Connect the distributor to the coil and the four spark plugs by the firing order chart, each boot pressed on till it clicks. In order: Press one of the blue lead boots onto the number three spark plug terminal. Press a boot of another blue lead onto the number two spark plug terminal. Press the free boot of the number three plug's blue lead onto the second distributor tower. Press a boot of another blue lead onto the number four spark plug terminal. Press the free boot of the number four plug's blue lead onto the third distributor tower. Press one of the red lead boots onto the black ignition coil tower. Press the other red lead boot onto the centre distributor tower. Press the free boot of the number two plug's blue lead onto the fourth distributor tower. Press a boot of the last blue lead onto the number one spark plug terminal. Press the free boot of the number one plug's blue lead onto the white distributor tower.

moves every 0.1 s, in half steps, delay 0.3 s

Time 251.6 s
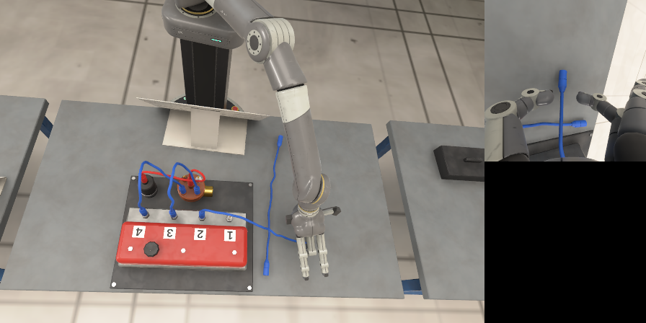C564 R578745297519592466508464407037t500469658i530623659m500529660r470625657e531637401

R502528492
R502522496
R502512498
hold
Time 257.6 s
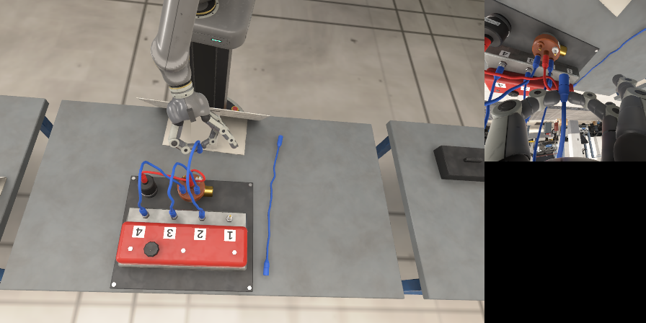C564 R484700353528585456592489539011t500480657i530594676m500514660r470594676e492565439

R485572476484506491500
R497560484490504494500
R504544490494504498500
R506530494
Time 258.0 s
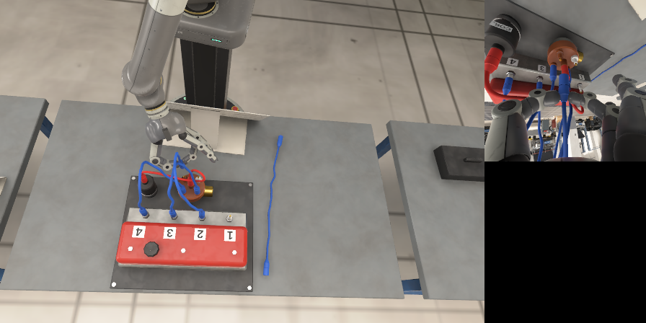C564 R475715346534580451591485539011t500480657i530594676m500514660r470594676e488577419

R504516498
hold
hold
hold
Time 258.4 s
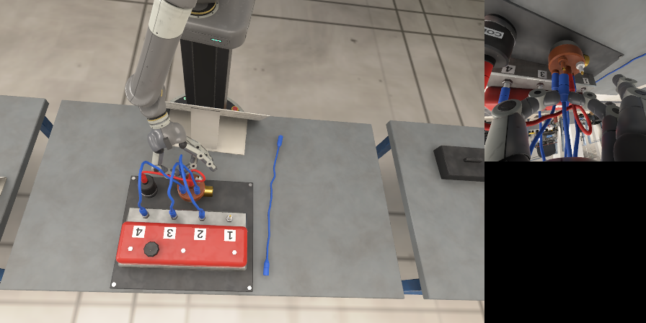C564 R476723344534578448591485538011t500480657i530594676m500514660r470594676e488583413

hold
R500508498
R502518498
R502520500
R502516502
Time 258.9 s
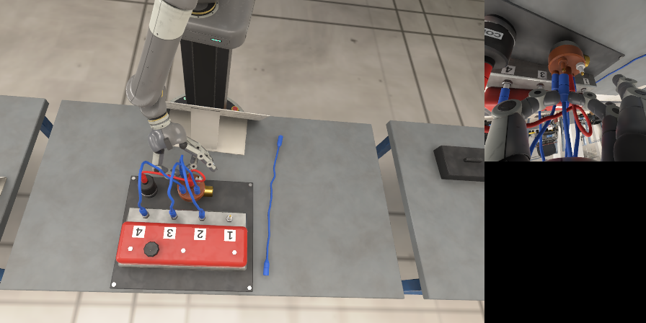C564 R476723344534578448591485538011t500480657i530594676m500514660r470594676e488583413

R502512506
R504510506
R504510504
R504514504
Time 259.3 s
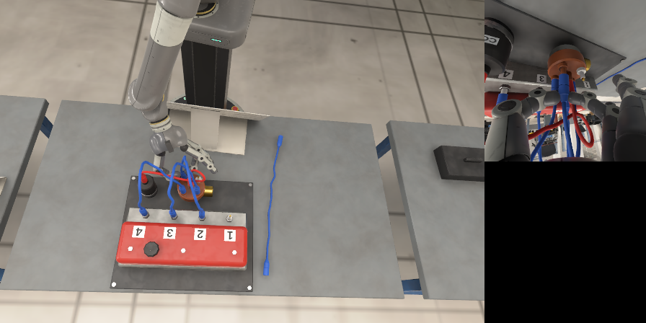C564 R476727345534578448591485538011t500480657i530594676m500514660r470594676e488586411

R504516502m500471478
R504518500
R504518502
R502522502
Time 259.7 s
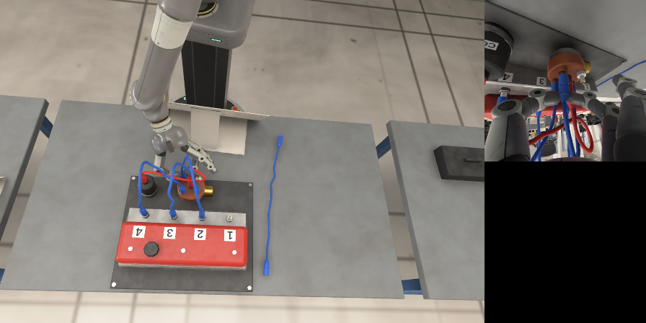C564 R476729345534578448591486538011t500480657i530594676m500514660r470594676e488587409

R502522502
R502520502t500518490m500471481
hold
R504518502502500498500
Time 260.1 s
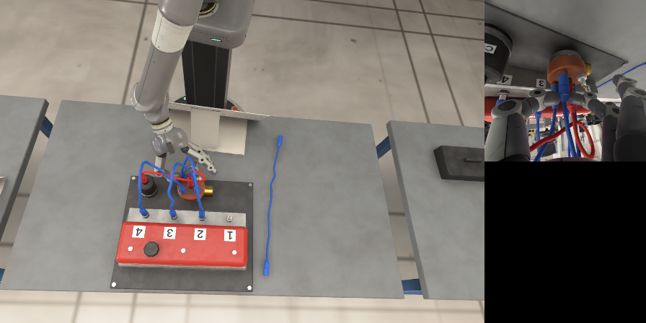C564 R476731345534578447591486538011t500480657i530594676m500514659r470594676e488588408

hold
hold
R504506502
R504496502
R502496502
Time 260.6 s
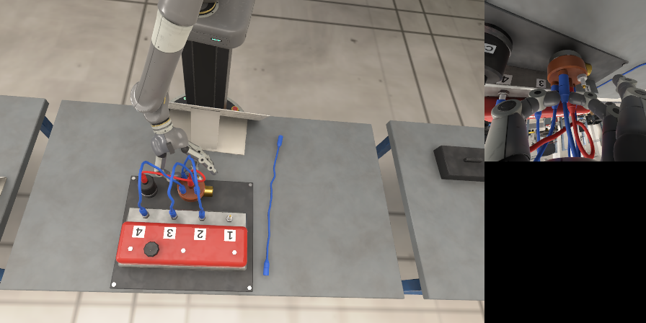C564 R476731345534578447591486538011t500480657i530594676m500515659r470594676e488588408

R502496500
hold
hold
R502498500t500510495m500484491
Rt500500499m500499500
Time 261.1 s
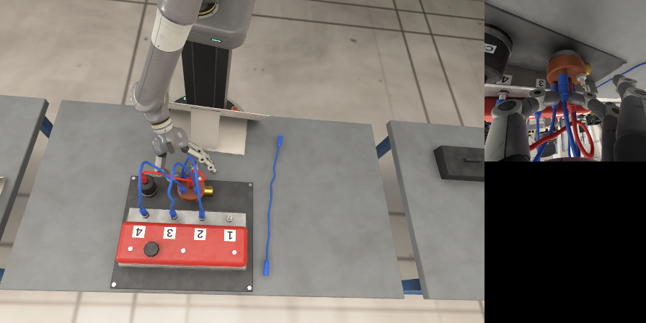C564 R477730345534578448591485538011t500480658i530594676m500514660r470594676e488588409

Rt500498500m500501500
R500500500t500497500m500503500
R498500502t500496500m500503499
R496498502t500492500i500509496m500509499r500509496
R494492504t500489501i500519490m500514499r500517491
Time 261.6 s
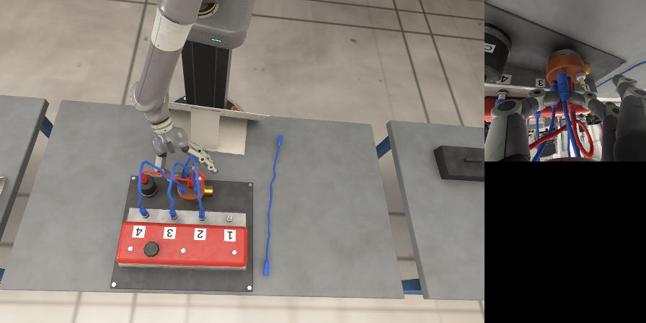C564 R477730345534578448591485538014t500478658i530594676m500515661r470594676e488588409

R492490506t500493500i500520489m500511500r500520488
R494494506t500497500i500516489r500519487
Ri500512491r500514489
Ri500510492r500510492
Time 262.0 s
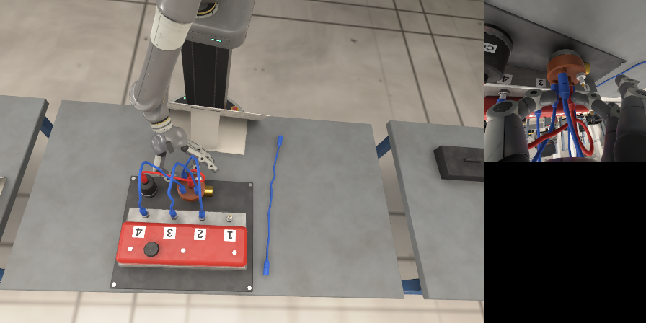C564 R476729346535578448591485538032t500470658i530607671m500525660r470605671e487586410

Ri500507494
hold
R496492506504500502500i500501499
R492484510508500506500i500504496r500501499
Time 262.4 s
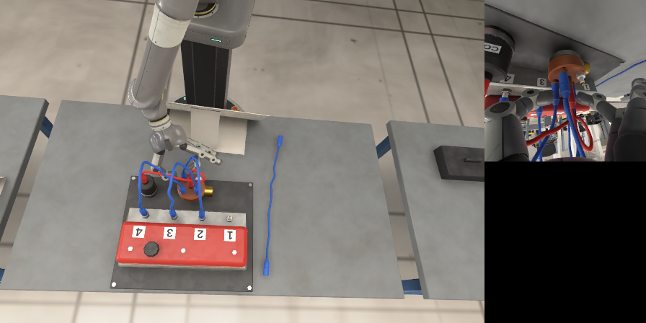C564 R476728346535578448591485538037t500469658i530623659m500529660r470622659e487586410

R488474514512500510500e521474529
R489468518518500511500i500504496
R490460514522500513500
R490456510525500517500
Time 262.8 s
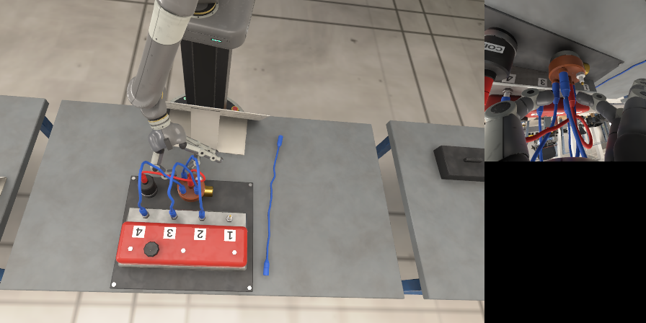C564 R474726348532581451592486538037t500469658i530622659m500529660r470624657e489583414

R494452504525500517500i500504496
R500450500523500515500
R500440498514500512500i500503497
R500428500
